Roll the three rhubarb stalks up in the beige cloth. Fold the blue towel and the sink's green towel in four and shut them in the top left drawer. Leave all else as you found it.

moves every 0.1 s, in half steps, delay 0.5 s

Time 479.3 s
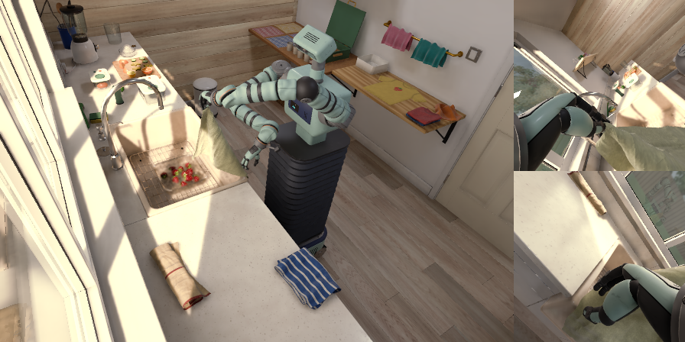C542 R508766553503599512414508450030t513518604i518560605m504561605e481716620 L454696565469591527570541441000t512461604i519456606m504465604e553648527

R485502558502500497500e478510554 L513496482
R484504560503500495500e478508557 L514494480500498500500
R481504561e480506562 L517496480
R479502560502500497500e483504564 L518494478
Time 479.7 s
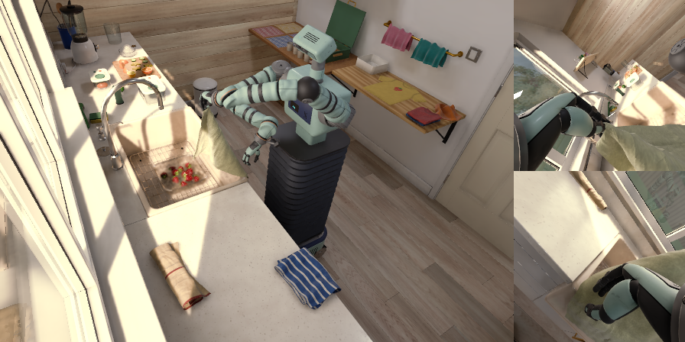C542 R508766563506599512414512450023t513522604i518557605m504559605e477716628 L455695563468591526570541442000t512461604i519456606m504465604e554648525

R479504560e487506566 L517494475500498500500
R478504557e490508566 L518496473
R477502551501500498500 L520494474498498499500
R477502547 L518496473
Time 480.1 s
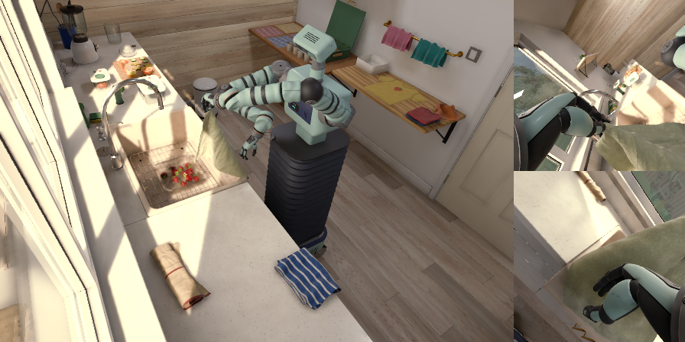C542 R505768576510599513414515450027t513519605i518559606m504559606e472717641 L458695558468591526570541442000t512461604i519456606m504465604e558647522

R478500542500502500500 L520496470500498500500
R477500540498502499500 L523496465501496498500
R475500539 L527494458501496498500
R472500539498500499500 L531494455500496500500
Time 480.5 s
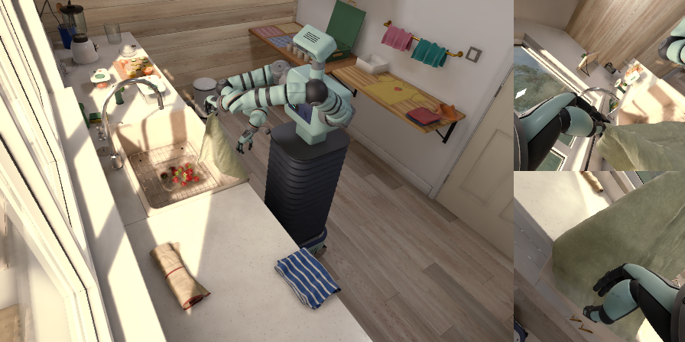C542 R499769588511598513415517450027t513519605i518559606m504559606e470719656 L461695553468591526571541443000t512461604i519456606m504465604e562646519

R471500538 L533494452500494500500
R472498537498500499500 L535494448500494500500
R473498535 L534496446500494500500
R472500532498500499500 L533496447498496499500
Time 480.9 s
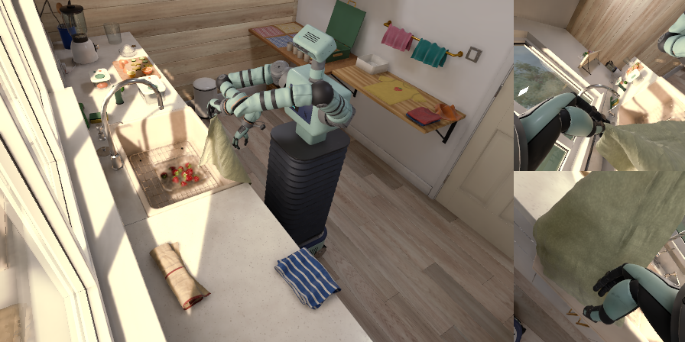C542 R494770598513598512415517451027t513519605i518559606m504559606e470718669 L465694545468591525573541445000t512461604i519456606m504465604e567646515

R473500531498502499500 L531496451498496499500e529510478
R475498527 L529496454500494500500e529516473
R479498525498500499500 L526496460e526516478
R483498520497500501500 L521494468500498500500e517510487
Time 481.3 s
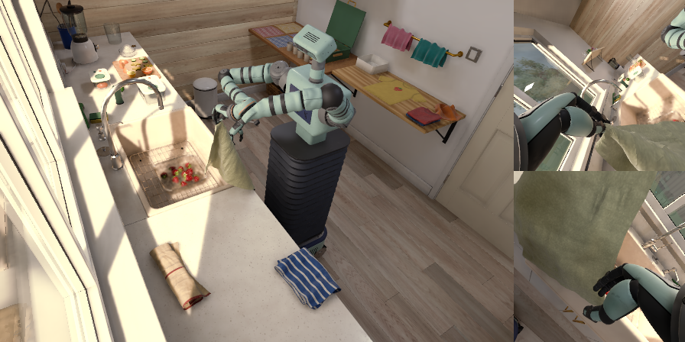C542 R487770606514598511415517451027t513519605i518559606m504559606e472716683 L472694534466591524575541448000t512461604i519456606m504465604e575646509

R491498511 L512496484e508504493
R498496503 Le501502498
hold
R502498501
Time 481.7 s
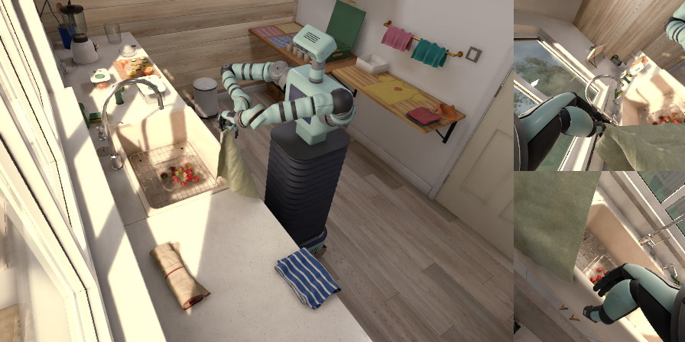C542 R481770612515598510415518451027t513519605i518559606m504559606e475714693 L478694523466591522577541451000t512461604i519456606m504465604e582649504

hold
hold
R504498500 L504496500
L504496500500498500500
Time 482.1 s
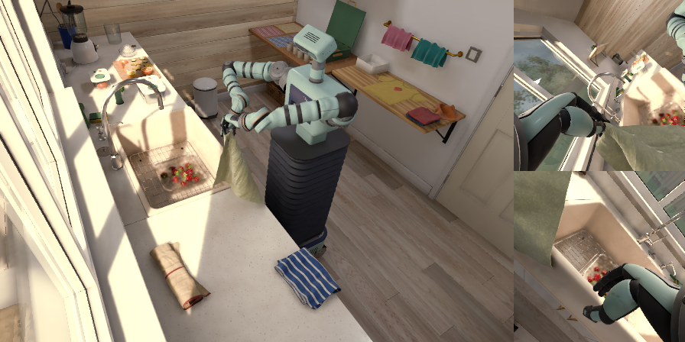C542 R479770614515599509415517451027t513519605i518559606m504559606e475713695 L480693519465591522577541451000t512461604i519456606m504465604e583650503

R503498499 L504496500
hold
hold
hold
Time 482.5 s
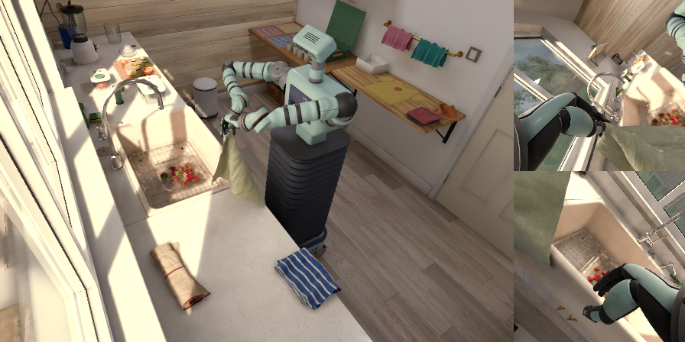C542 R479771614515599509415517451027t513519605i518559606m504559606e475713695 L480693519466591522577541451000t512461604i519456606m504465604e583649503

hold
hold
hold
B500506500
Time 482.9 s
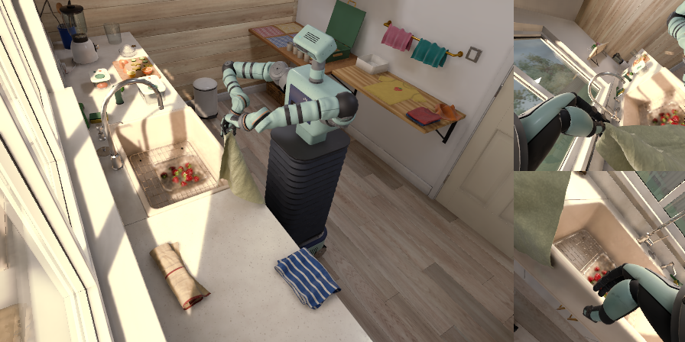C542 R479771614515599509415517451027t513519605i518559606m504559606e475713694 L481693519465591522578541452000t512461604i519456606m504465604e584649504

B500519500
B500534499
B500546499
B500553499
